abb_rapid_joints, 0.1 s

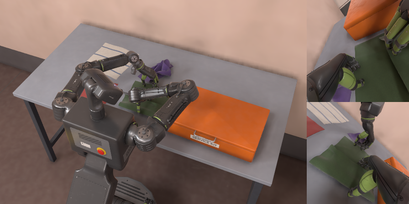R joints 101 19 -113 124 49 -80 112, 415 -14 49, 4 1 -100, 100 3 4, 90, tips 15 -6 125, 21 99 125, 4 99 126, -13 100 121, -27 97 106. L joints 81 18 -85 58 102 -60 -35, 589 26 30, -7 3 -100, -34 94 6, 35, tips 15 -21 125, 21 -72 125, 4 -72 125, -12 -72 121, -28 -75 109. Torso joints 338. Base. Camera -780 -661 1562, 61 29 -74, 41 -91 -2
T_ROB_R: MoveAbsJ [101.3,18.8,-112.5,123.6,49.4,-79.9,112.4], vmax, fine, tool0;
T_ROB_R: g_MoveTo 89.9;
T_ROB_R: Set_thumb [14.8,-5.8,124.5];
T_ROB_R: Set_index [21.2,99.3,125.2];
T_ROB_R: Set_middle [4.0,99.0,125.5];
T_ROB_R: Set_ring [-12.7,99.9,121.3];
T_ROB_R: Set_little [-27.4,97.3,105.9];
T_ROB_L: MoveAbsJ [80.7,17.8,-84.7,58.5,102.4,-60.0,-34.7], vmax, fine, tool0;
T_ROB_L: g_MoveTo 35.3;
T_ROB_L: Set_thumb [15.2,-21.4,124.6];
T_ROB_L: Set_index [21.1,-71.6,125.0];
T_ROB_L: Set_middle [3.8,-71.8,125.3];
T_ROB_L: Set_ring [-12.2,-72.2,121.3];
T_ROB_L: Set_little [-28.1,-74.8,109.0];
Set_torso [337.9];
Set_base [0.0,0.0,0.0];

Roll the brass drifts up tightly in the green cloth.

T_ROB_R: MoveAbsJ [100.6,18.8,-113.0,123.2,48.5,-79.7,112.5], vmax, fine, tool0;
T_ROB_R: Set_thumb [14.9,-5.7,124.5];
T_ROB_R: Set_index [21.1,99.0,124.8];
T_ROB_R: Set_middle [4.1,98.9,125.4];
T_ROB_R: Set_ring [-12.6,99.9,121.2];
T_ROB_R: Set_little [-27.9,99.6,104.7];
T_ROB_L: MoveAbsJ [80.4,17.5,-84.7,58.0,102.4,-59.8,-35.0], vmax, fine, tool0;
T_ROB_L: g_MoveTo 35.7;
T_ROB_L: Set_thumb [15.1,-21.0,124.2];
T_ROB_L: Set_index [21.2,-72.3,125.1];
T_ROB_L: Set_middle [4.1,-72.5,125.9];
T_ROB_L: Set_ring [-12.2,-72.3,121.2];
T_ROB_L: Set_little [-28.0,-74.9,109.0];
